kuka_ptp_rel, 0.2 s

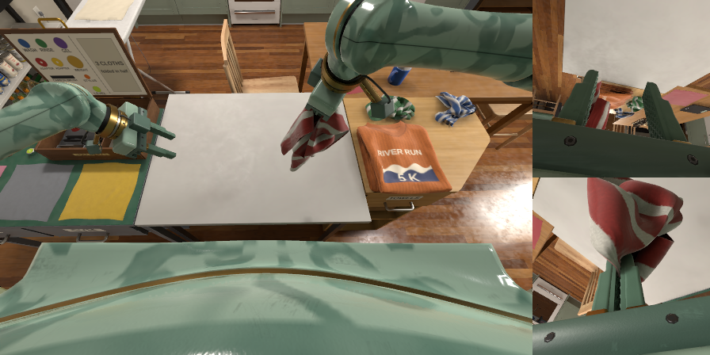R joints 85 36 -86 121 101 -110 62, 425 -118 1230, 35 0 -94, -79 54 -30, 2. L joints 40 66 -57 108 108 -65 -33, 409 252 1115, 17 -54 -83, 98 19 8, 48. Torso joints 559. Base. Head 0 63. Camera 81 0 1576, 45 0 -89, 0 -100 0

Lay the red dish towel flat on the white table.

R: PTP_REL {A1 -0.43, A2 -0.79, A3 -0.34, A4 -0.22, A5 -0.32, A6 0.04, A7 -0.51}
R: GRIP(0.0)
L: PTP_REL {A1 -0.43, A2 -0.67, A3 0.02, A4 -1.14, A5 0.98, A6 0.33, A7 -1.74}
L: GRIP(50.7)
